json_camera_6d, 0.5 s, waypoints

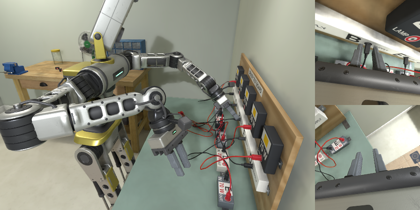R 69 171 534, 41 90 15, -57 38 -73, 27. L 379 55 944, 63 78 -7, -23 10 -97, 24. Base. Camera 1474, -3 -90 -44
{"right": {"position": [0.069, 0.171, 0.534], "rotation": [0.715, -0.215, -0.665, -0.568, 0.377, -0.732], "gripper": 0.027}, "left": {"position": [0.379, 0.055, 0.944], "rotation": [0.745, -0.621, -0.246, -0.232, 0.105, -0.967], "gripper": 0.024}, "base": [0.000, 0.000, 0.000]}

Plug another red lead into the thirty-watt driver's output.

{"right": {"position": [0.069, 0.171, 0.534], "rotation": [0.715, -0.215, -0.665, -0.568, 0.377, -0.732], "gripper": 0.027}, "left": {"position": [0.328, 0.019, 0.975], "rotation": [0.887, -0.450, -0.109, -0.234, -0.233, -0.944], "gripper": 0.027}, "base": [0.000, 0.000, 0.000]}
